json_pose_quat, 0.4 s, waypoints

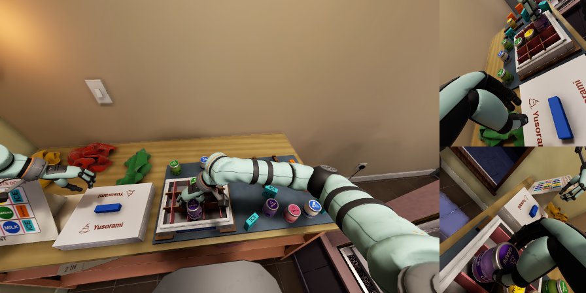R 339 58 146, 0 0 -100, 0 100 0, 42, tips 13 12 104, 18 66 105, 3 66 105. L 411 416 203, 0 0 -100, -42 91 0, 15, tips 13 -25 104, 18 -53 106, 3 -54 105. Base. Camera 101 -7 645, 72 -8 -69, -10 -99 1
{"right": {"position": [0.339, 0.058, 0.146], "rotation": [0.002, 0.002, 1.000, 0.000], "gripper": 0.042, "thumb": [0.013, 0.012, 0.104], "index": [0.018, 0.066, 0.105], "middle": [0.003, 0.066, 0.105]}, "left": {"position": [0.411, 0.416, 0.203], "rotation": [0.001, 0.217, -0.976, 0.002], "gripper": 0.015, "thumb": [0.013, -0.025, 0.104], "index": [0.018, -0.053, 0.106], "middle": [0.003, -0.054, 0.105]}, "base": [0.000, 0.000, 0.000]}

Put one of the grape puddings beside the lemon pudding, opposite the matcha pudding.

{"right": {"position": [0.338, 0.058, 0.114], "gripper": 0.027, "thumb": [0.014, 0.034, 0.099], "index": [0.017, 0.051, 0.102], "middle": [0.004, 0.057, 0.103]}, "left": {"position": [0.410, 0.416, 0.203], "index": [0.018, -0.054, 0.106], "middle": [0.002, -0.054, 0.105]}}
